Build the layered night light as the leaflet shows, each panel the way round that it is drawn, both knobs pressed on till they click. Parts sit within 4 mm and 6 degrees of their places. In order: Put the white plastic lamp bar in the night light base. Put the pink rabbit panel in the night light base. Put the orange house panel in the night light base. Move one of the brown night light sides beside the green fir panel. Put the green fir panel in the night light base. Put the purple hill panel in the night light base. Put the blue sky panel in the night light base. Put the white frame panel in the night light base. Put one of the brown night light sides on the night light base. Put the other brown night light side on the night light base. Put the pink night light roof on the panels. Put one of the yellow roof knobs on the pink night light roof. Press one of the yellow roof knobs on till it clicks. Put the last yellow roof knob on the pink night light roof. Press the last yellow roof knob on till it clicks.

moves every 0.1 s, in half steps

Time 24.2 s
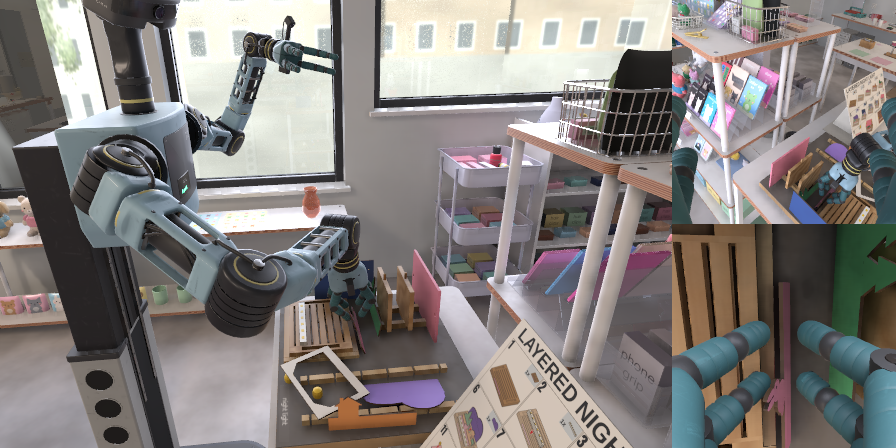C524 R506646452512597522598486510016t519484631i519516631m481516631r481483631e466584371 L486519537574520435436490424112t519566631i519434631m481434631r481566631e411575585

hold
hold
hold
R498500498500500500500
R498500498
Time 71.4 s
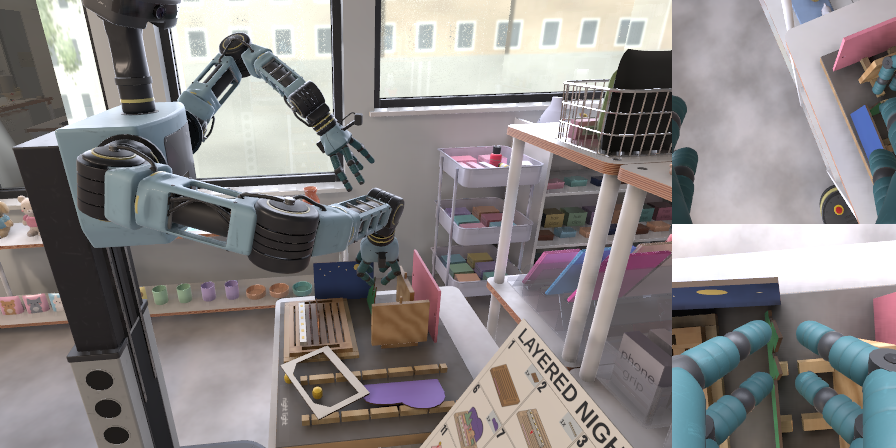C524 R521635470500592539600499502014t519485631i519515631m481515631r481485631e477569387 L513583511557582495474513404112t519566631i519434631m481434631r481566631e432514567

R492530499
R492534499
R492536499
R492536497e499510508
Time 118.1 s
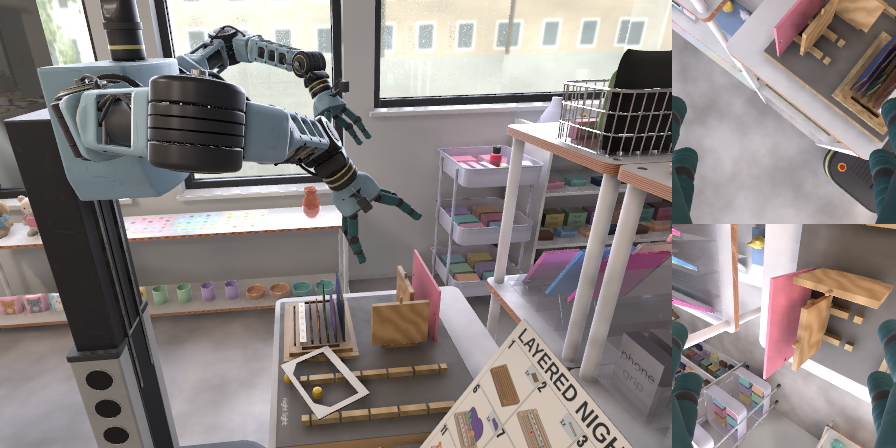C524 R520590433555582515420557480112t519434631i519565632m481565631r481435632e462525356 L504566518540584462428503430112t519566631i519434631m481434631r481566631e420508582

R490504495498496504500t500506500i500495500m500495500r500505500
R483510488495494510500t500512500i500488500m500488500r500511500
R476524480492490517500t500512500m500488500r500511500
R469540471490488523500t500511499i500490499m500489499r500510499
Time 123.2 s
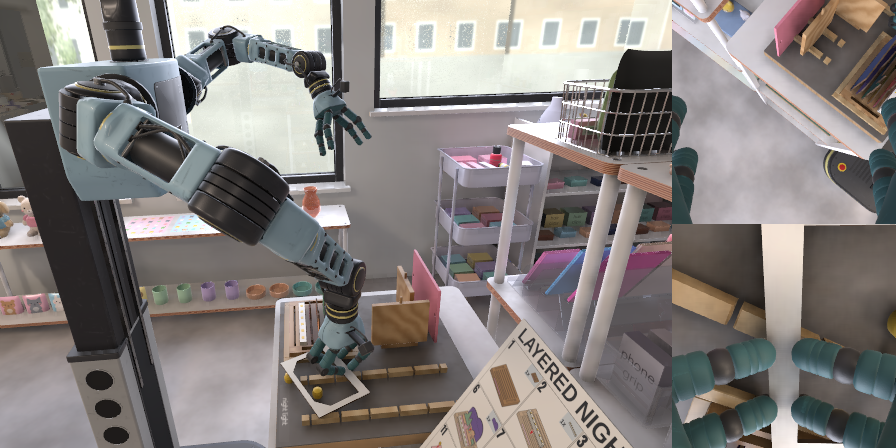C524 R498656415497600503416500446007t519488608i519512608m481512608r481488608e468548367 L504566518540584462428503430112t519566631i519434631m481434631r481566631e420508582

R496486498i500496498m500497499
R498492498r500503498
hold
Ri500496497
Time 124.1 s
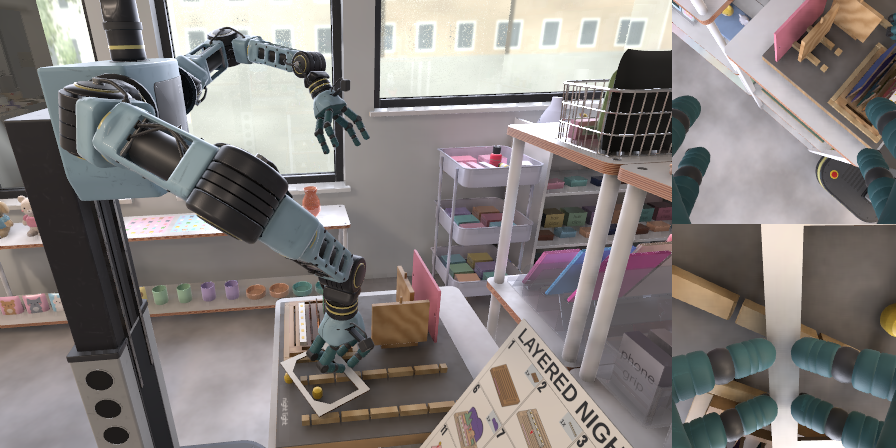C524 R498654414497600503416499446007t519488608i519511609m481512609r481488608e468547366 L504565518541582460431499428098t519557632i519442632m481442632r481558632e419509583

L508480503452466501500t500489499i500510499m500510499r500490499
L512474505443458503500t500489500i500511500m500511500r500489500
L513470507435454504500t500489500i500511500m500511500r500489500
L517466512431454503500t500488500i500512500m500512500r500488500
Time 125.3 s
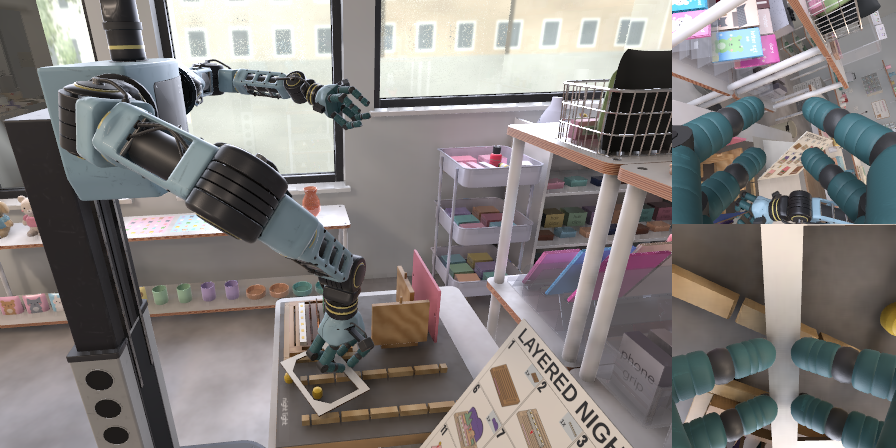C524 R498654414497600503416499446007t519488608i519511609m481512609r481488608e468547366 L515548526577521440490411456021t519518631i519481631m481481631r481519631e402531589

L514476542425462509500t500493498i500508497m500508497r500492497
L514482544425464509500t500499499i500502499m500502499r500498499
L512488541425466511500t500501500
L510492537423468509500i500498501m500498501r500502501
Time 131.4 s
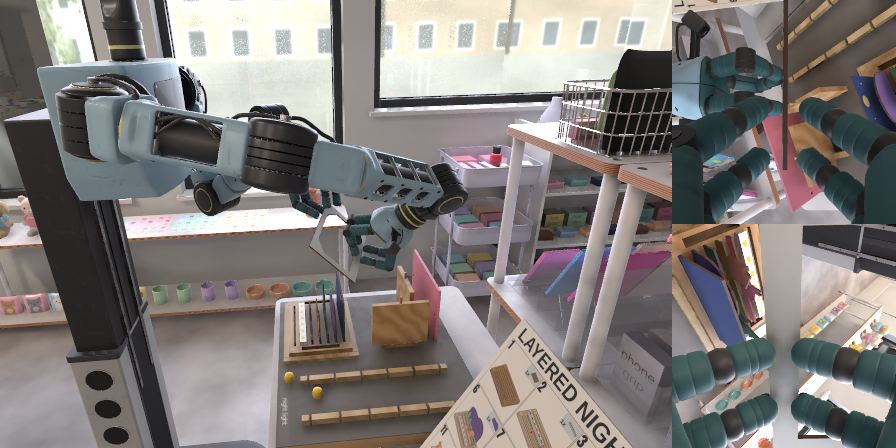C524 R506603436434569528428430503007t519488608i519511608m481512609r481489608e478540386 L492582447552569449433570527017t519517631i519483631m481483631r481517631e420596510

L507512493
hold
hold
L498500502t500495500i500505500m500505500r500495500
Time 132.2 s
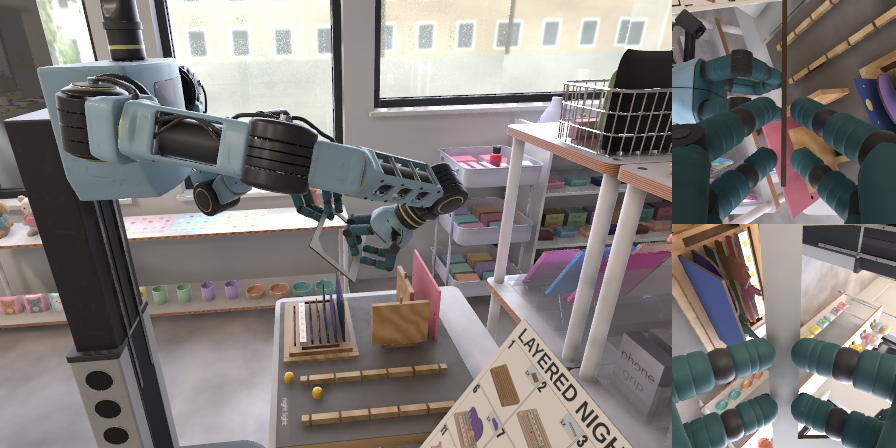C524 R506603436434569528428430503007t519488608i519511608m481512609r481489608e478540386 L494584446552569449433570527006t519511631i519489631m481489631r481511631e419596510

Lt500495500i500505500m500505500r500495500
Lt500495500i500505500m500505500r500495500
Lt500498499i500504499m500504499r500497499
Lt500490494i500517491m500517491r500484491
Lt500482489i500528482m500528482r500473483
Lt500479486i500532477m500532477r500469478
Lt500480487i500531478m500531478r500470479
Lt500480488i500530479m500530479
hold
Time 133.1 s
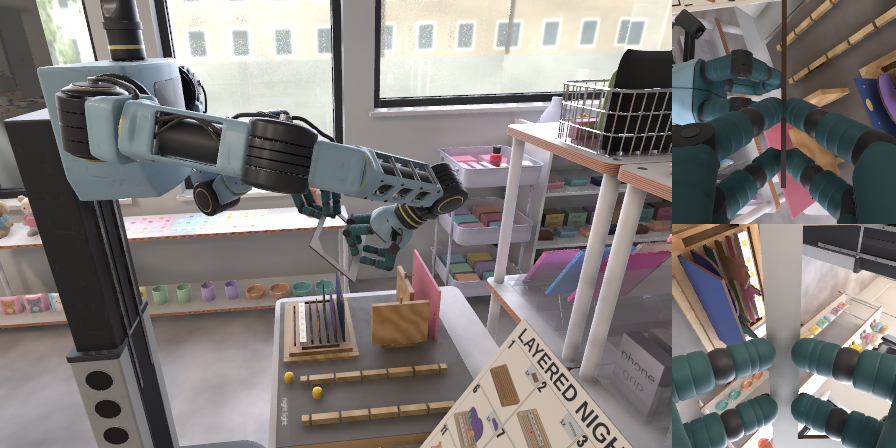C524 R506603436434569528428430503007t519488608i519512608m481512609r481489608e478540386 L494584445552569449433570527000t519506630i519493630m481493630r481506630e419596510

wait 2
Ri500496497r500502499
Rt500501500i500498499m500499500r500501500
Rt500499500i500501500m500501500r500499500
Rt500497500i500503500m500503500r500497500
Rt500495500i500505500m500505500r500495500
Rt500493500i500507500m500507500r500493500
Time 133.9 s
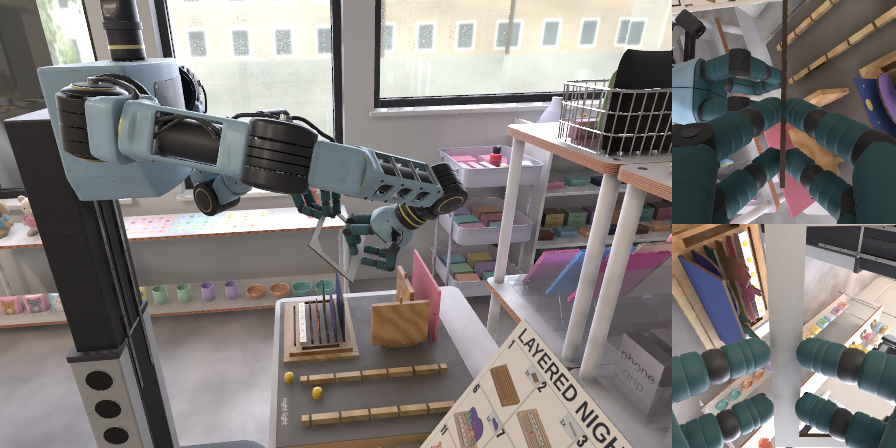C524 R506603436434570528428430503012t519486608i519514608m481514609r481486608e478540386 L494584446552569449433570527000t519506630i519493630m481493630r481506630e419596510

Ri500505501
Rt500497501
Ri500502501
R500494500r500499501
R504490498i500501500
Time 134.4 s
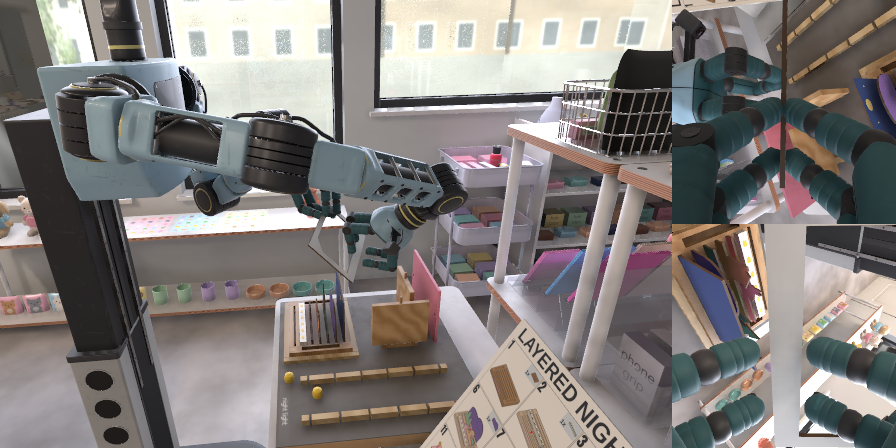C524 R506603436434569528428430503023t519481609i519519609m481519609r481481609e478540386 L494584446552569449433570527000t519506630i519493630m481493630r481506630e419596510

R506488499
R506488497
R504490498
Lt500481489i500530478m500530478
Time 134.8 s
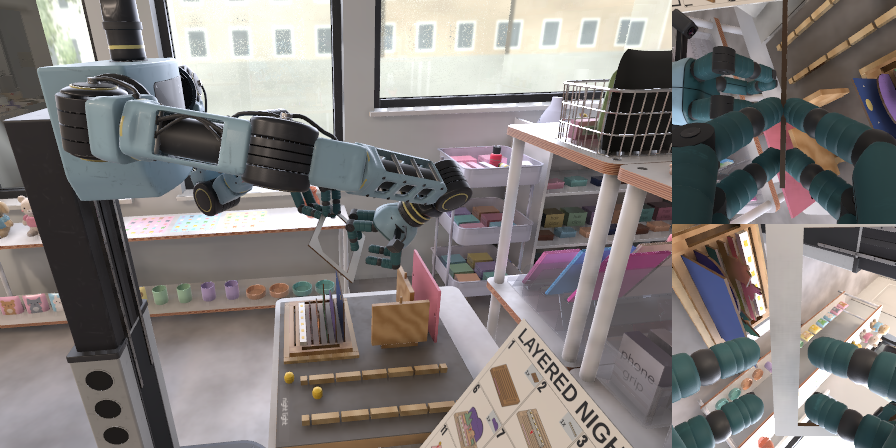C524 R508601435434569528428430503023t519481609i519520609m481520609r481480609e479540387 L494584446552569449433570527000t519506630i519493630m481493630r481506630e419596510

hold
hold
R498486500500500496500 L489500505499496506500
R500474496499502492500 L481502510500492516500e508498499
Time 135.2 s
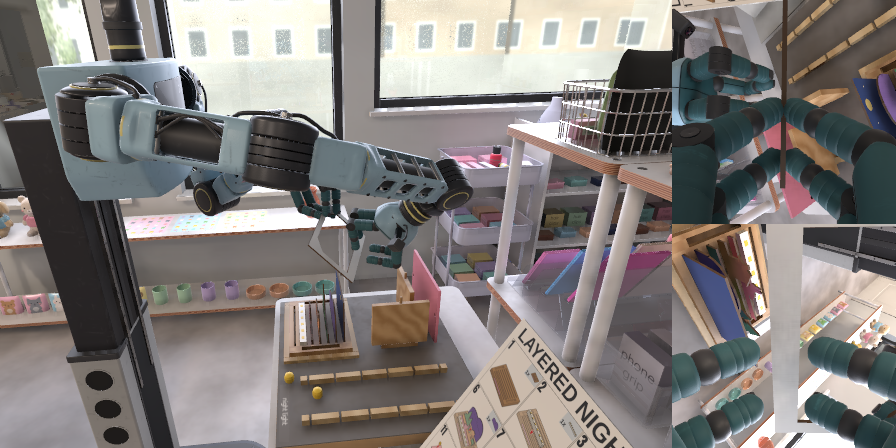C524 R508601435434570528428431503023t519481609i519520609m481520609r481480609e479540387 L493584446551569449433569526000t519506630i519494630m481494630r481506630e419596510

R503462490496504482500 L470510517499486526500e512496505
R506456484493506471500 L464520521499482534500e508498503
R510450475490510455500 L459532526498480540500e493502493
R513448467490512441500 L457540528498480544500
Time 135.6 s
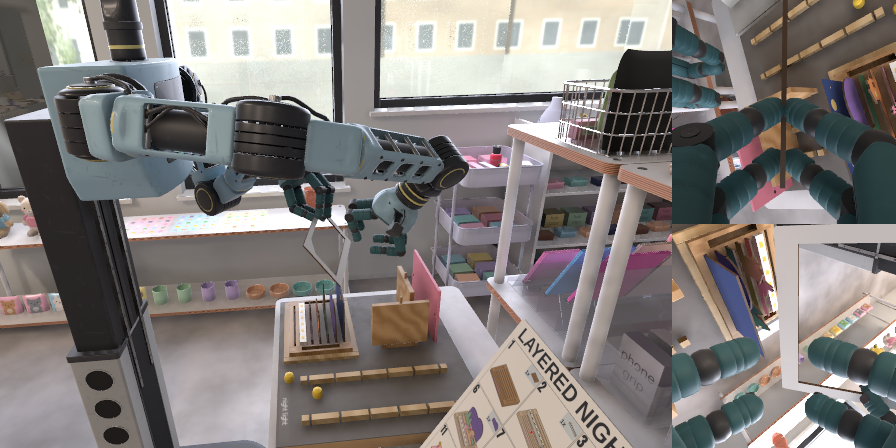C524 R510595432446580527419442508023t519481609i519520609m481520609r481480609e476532377 L488587449543577453420557519000t519506630i519494630m481494630r481506630e420596510

R516452461489514431500 L455546530496480546500
R516458459487516428500e442442410 L455554530496478546500
R518464460487516426500e439452420 L455562532494478546500
R520468462487516426500e438460430 L457572534492478545500
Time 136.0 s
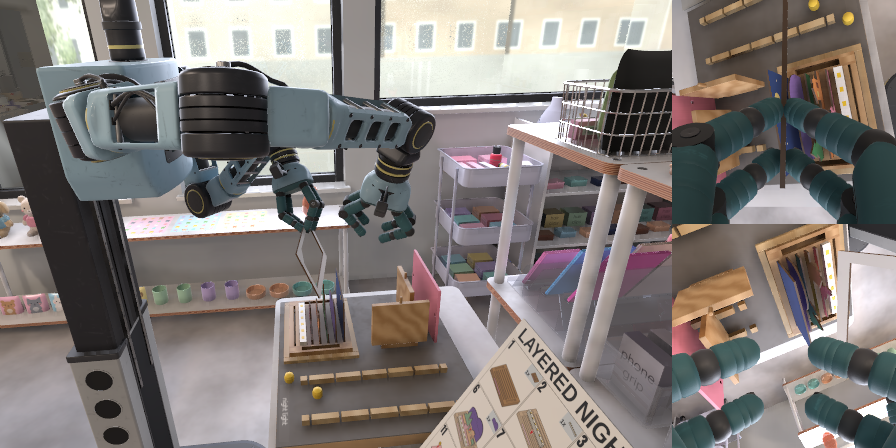C524 R514588425485596523404480519023t519481609i519520609m481520609r481480609e467522362 L481596453528585455406534507000t519506630i519494630m481494630r481506630e413597508

R520472464485514426500e438472436 L456586536490478545500
R518476464485514426500e441490442 L456600536490480543500
R518480464485514426500e445498448 L461612532490482537500
R517486466487514428500 L467616527493486529500
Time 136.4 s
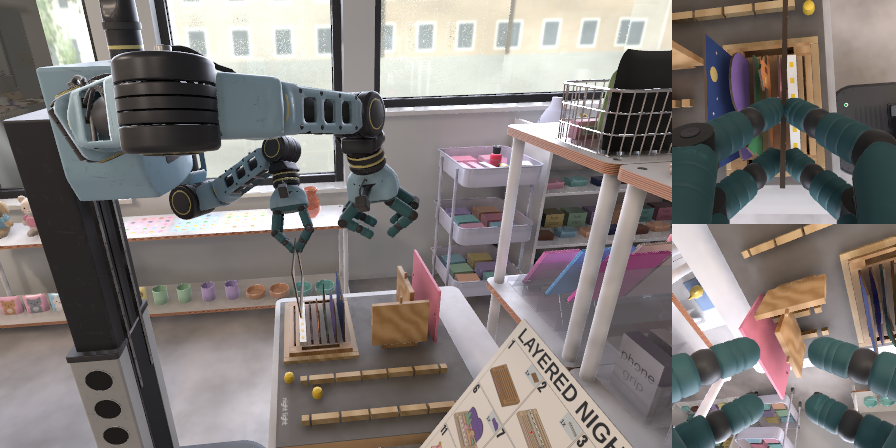C524 R519584418527595514407523527023t519481609i519520609m481520609r481480609e456519351 L474612459511587452401510495000t519506630i519494630m481494630r481506630e403598509

R515492471490512439500 L478600518494490518500
R512498479491510451500 L487578511497494510500
R507500489 L493546505
L496524504
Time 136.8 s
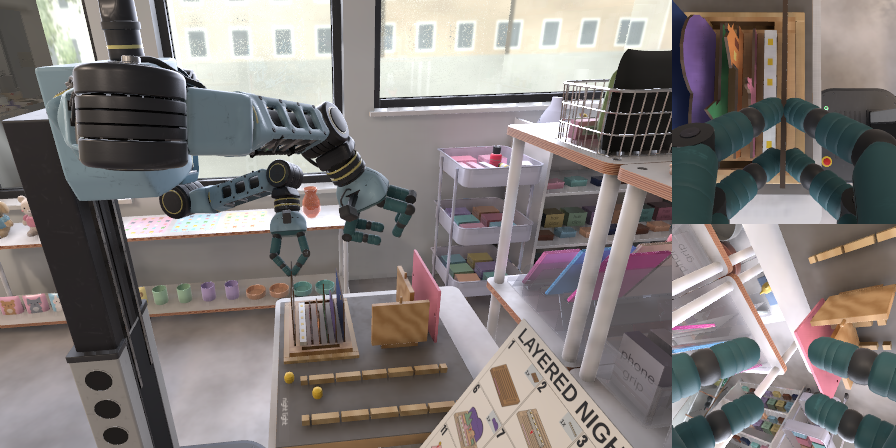C524 R522583414554584507419549530023t519481609i519520609m481520609r481480609e451521347 L471626461506586450400501490000t519506630i519494630m481494630r481506630e397599511

R500500500499502494500
hold
hold
hold
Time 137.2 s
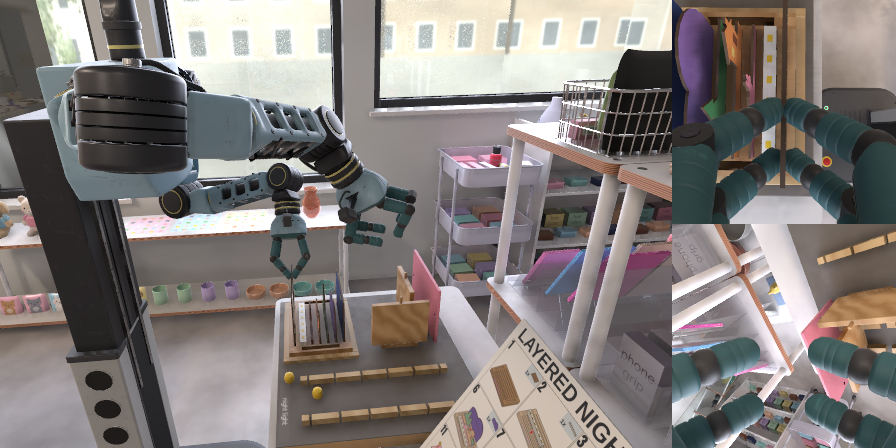C524 R522583413557582505421553531023t519481609i519520609m481520609r481480609e451522347 L471628461506586450401501490000t519506630i519494630m481494630r481506630e397599511

hold
R498498502 L498498500506500501500
L500496498512500499500
L498500496t500482490
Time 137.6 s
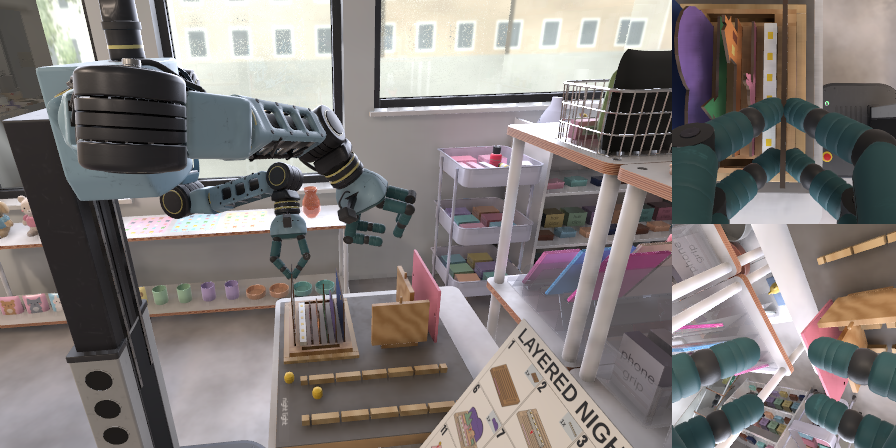C524 R522583413557582505421553531023t519481609i519520609m481520609r481480609e451522347 L471627461506588454401502490000t519506630i519494630m481494630r481506630e398599511

L498506498
L498508498502498500500
L498506498
L498508502496500500500
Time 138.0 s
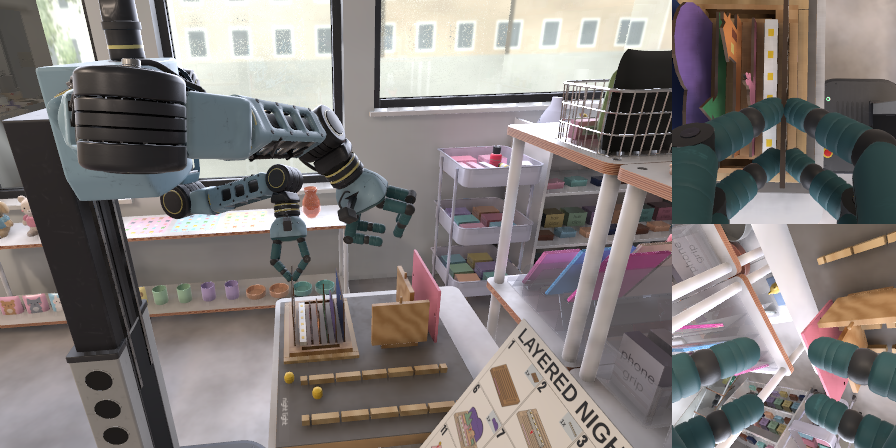C524 R522583413557582505421553531023t519481609i519520609m481520609r481480609e451522347 L471629460507589455401502489000t519506630i519494630m481494630r481506630e398599511

L497512506492500499500
L497516510490500499500
L497518512492500499500
hold
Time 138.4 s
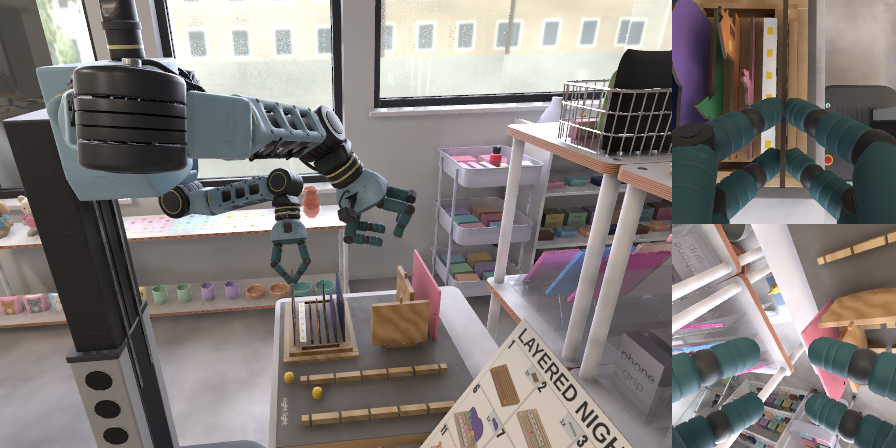C524 R522583413557582505421553531023t519481609i519520609m481520609r481480609e451522347 L471631461507587451401502489000t519506630i519494630m481494630r481506630e397599512

hold
hold
L498500502
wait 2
Lt500490496i500517491m500517491r500483491
Lt500499500i500499500m500501500r500501500
Lt500502500i500498500m500498500r500502500
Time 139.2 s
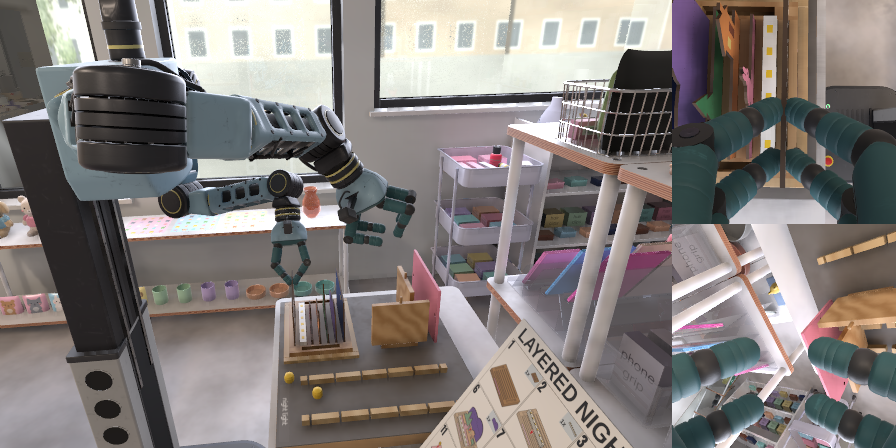C524 R522583413557582505421553531023t519481609i519520609m481520609r481480609e451522347 L471632461507587451401502490000t519507630i519493630m481493630r481507630e396599512

Lt500503500i500497500m500497500r500503500
Lm500498499
hold
Lt500501500i500499500m500498500r500502500
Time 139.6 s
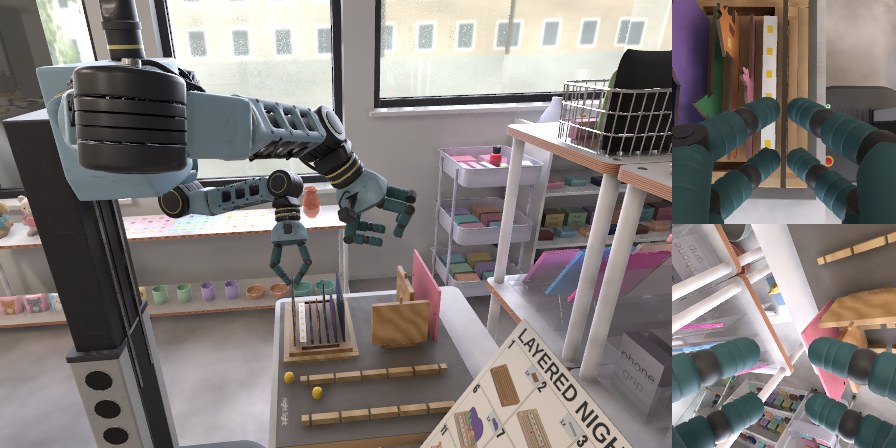C524 R522583413557582505421553531023t519481609i519520609m481520609r481480609e451522347 L471632461507587451401502490004t519510630i519490631m481490630r481510631e396599512

Lt500502500i500498500r500502500
Lr500502500
Lt500502500m500498500r500502500
hold
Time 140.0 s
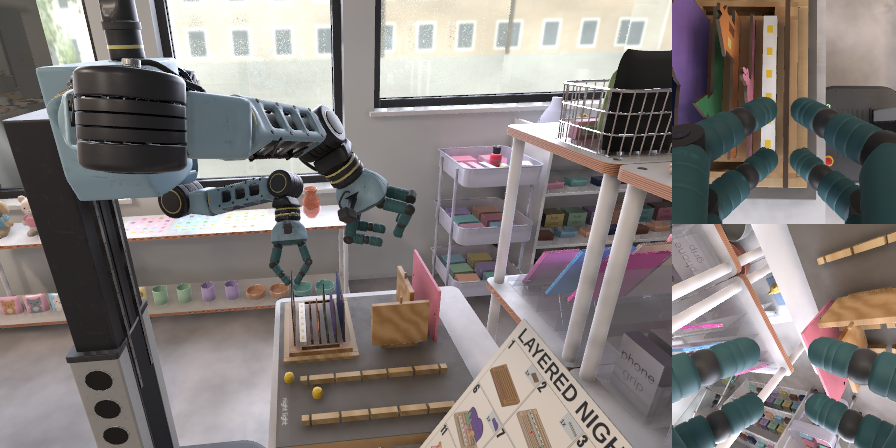C524 R522583413557582505421553531023t519481609i519520609m481520609r481480609e451522347 L471632461507587451401502490007t519512630i519488631m481488631r481512631e396599512

Lt500501501
hold
Li500499500
Lm500500501
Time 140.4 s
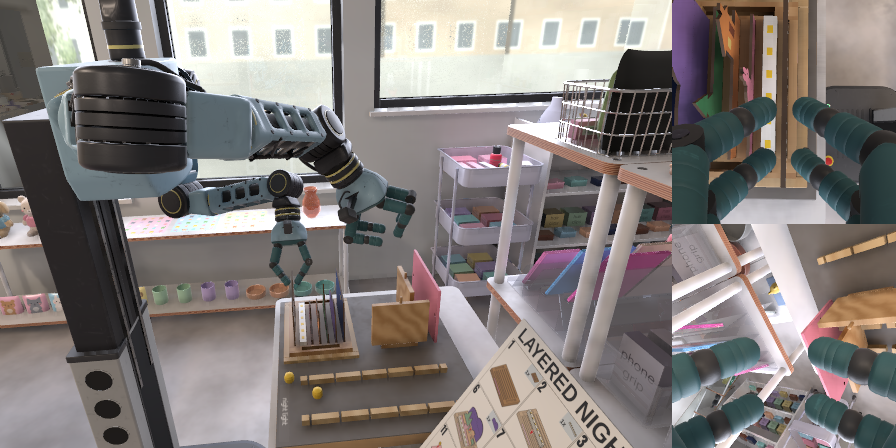C524 R522583413557582505421553531023t519481609i519520609m481520609r481480609e451522347 L471632461507587451401502490009t519513631i519488631m481487631r481513631e396599512

hold
Rt500494507i500505507m500505507r500495507
Rt500481518i500519518m500520518r500480518
Rt500466520i500536521m500536521r500464521
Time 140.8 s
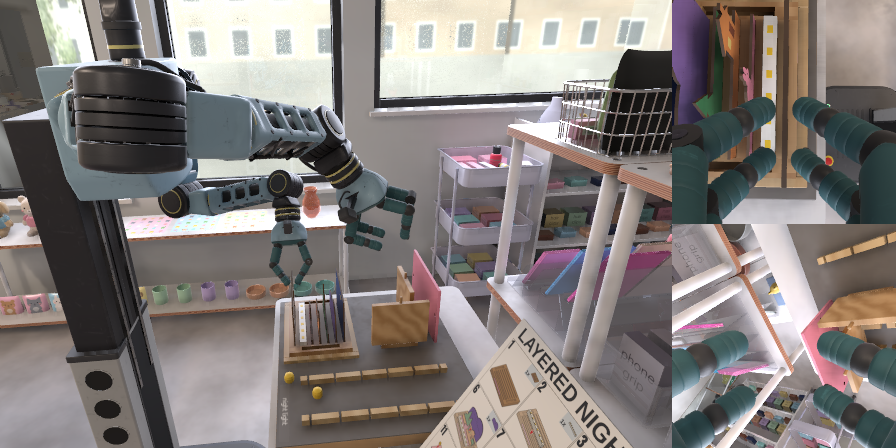C524 R522583413557582505421553531046t519468623i519530621m481530621r481470621e451522347 L471632461507587451401502490009t519513631i519487631m481487631r481513631e396599512

Rt500462513i500536515m500536515r500464515
Rt500475505i500530506m500529506r500471506
hold
Rt500495499r500492499
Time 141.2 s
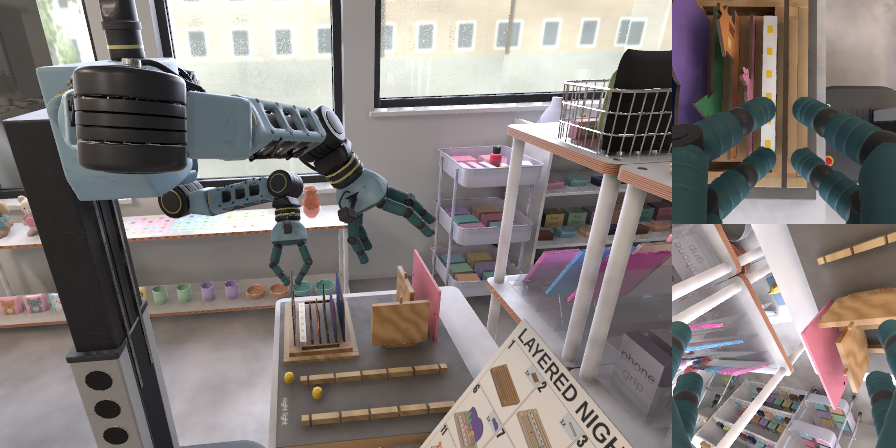C524 R522583413557582505421553531112t519436631i519566631m481565631r481435632e451522347 L471632461507587451401502490009t519513631i519487631m481487631r481513631e396599512

hold
R498498502498498500500t500504500i500494500m500495500r500505500 L498498502
R497498506494490501500t500513501i500488500m500488500r500512500 L496488502
R499500510488480503500 L496474502
R502504516479468506500t500511499i500490499m500490499r500510499 L496458502
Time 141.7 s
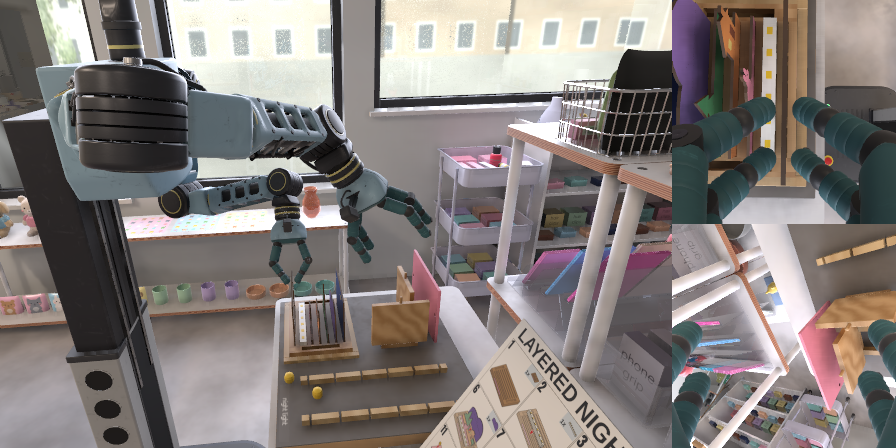C524 R522583413556583506419553526095t519445632i519557632m481556632r481444632e452521347 L471630461507587451401502490009t519513631i519487631m481487631r481513631e396599512

R506510521471458507500t500510499i500490499m500490499r500510499 L496448500
R507516527467448509500t500510500i500489500m500490500r500511500 L485450489496498498500
R507522529463442508500t500512500i500488500m500489500r500512500e535480534 L468458473494496495500
R505526531463436510500t500512500i500488500m500488500r500512500 L443476448491492493500
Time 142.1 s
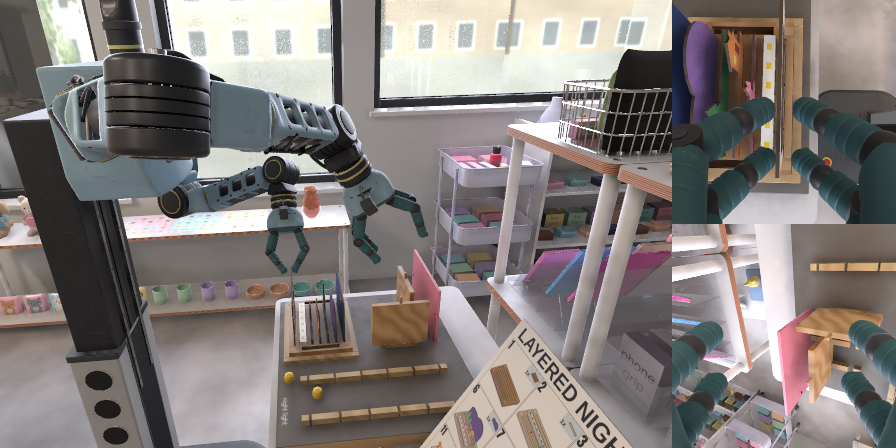C524 R524586417550586505414551493071t519458631i519545631m481545631r481456631e457519351 L469622460508586450401503488009t519513631i519487631m481487631r481513631e396598511

R505528529463434510500t500512500i500488500m500489500r500512500 L423496428489488491500
R505530529463434510500t500512500i500488500m500488500r500512500 L410520413487486489500
R507534531465432511500t500512500i500488500m500488500r500512500 L406540409485486489500
R507536531467432511500t500512500i500488500m500488500r500512500 L416560418485488489500
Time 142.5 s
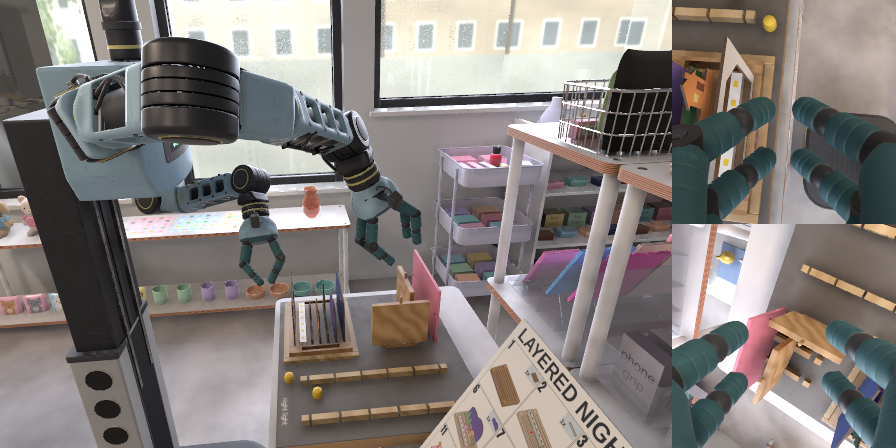C524 R525592422543590504422539452042t519473631i519531631m481531631r481469631e463517358 L456624446517582446402507481009t519513631i519487631m481487631r481513631e380595510

R509540531469430511500t500505500i500488500m500487500r500512500 L430570433487492491500
R509542531471430511500t500504500i500494500m500494500r500506500e532502543 L452570455493494493500
R509546531473430511500t500502500i500495500m500494500r500505500e533502549 L470560475
R509550531473428511500t500505499i500495499m500495499r500505499e533508551 L485540491498498498500
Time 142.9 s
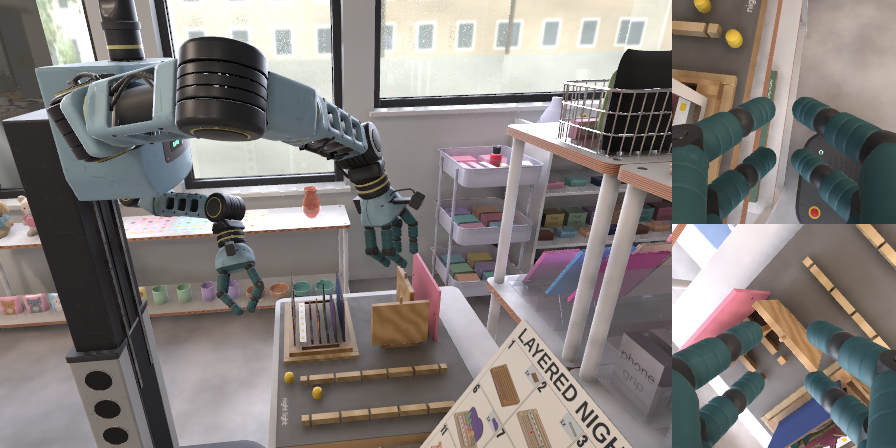C524 R527599426534594503446523419025t519480631i519521631m481521631r481479631e469518366 L448635437522578442403510476009t519513631i519487631m481487631r481513631e371592511

R507554531475428512500t500501500i500499500m500499500r500501500 L492522499498500498500
R507562531477428512500i500499500m500499500r500501500 L496508502
R507570529479428512500
R505580527481434510500
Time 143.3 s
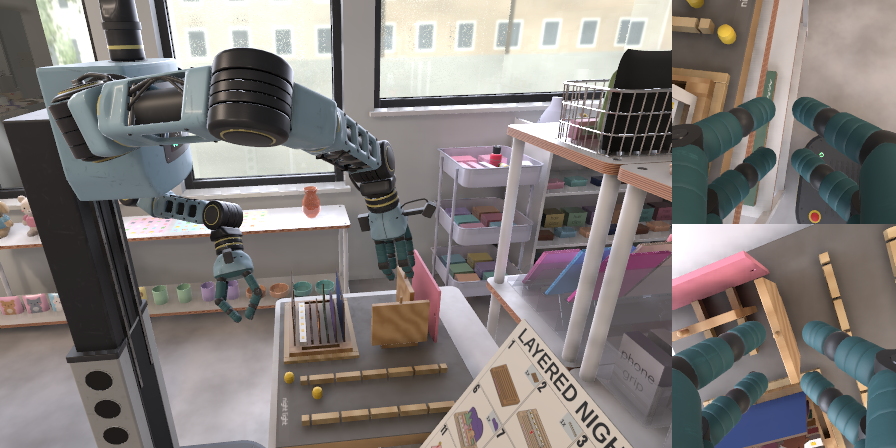C524 R528609431526597502482507402021t519482631i519519631m481519631r481481631e474522374 L447638437523578442403511476009t519513631i519487631m481487631r481513631e371592512

R504586522485444509500
R502578516491462505500
R499564510496478502500
R500538504498490500500
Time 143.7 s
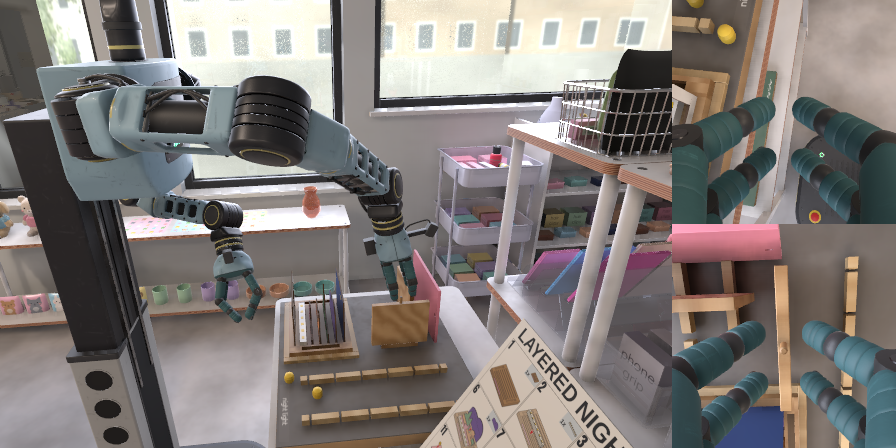C524 R529622434521598502508500400021t519481631i519519631m481519631r481481631e478529381 L447638437523578442403511476009t519513631i519487631m481487631r481513631e371592512

hold
hold
hold
hold
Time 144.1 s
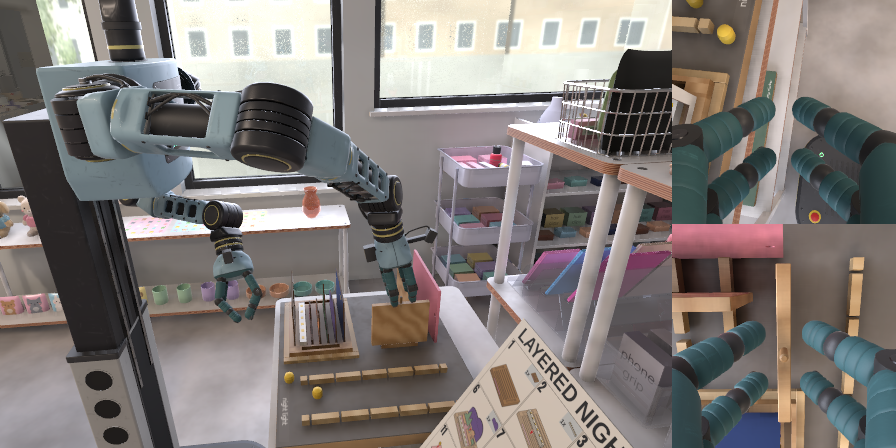C524 R529625434521598502510500400021t519481631i519519631m481519631r481481631e478531382 L447638437523578442403511476009t519513631i519487631m481487631r481513631e371592512

R498508502
R498518502
R498526502
R498528502
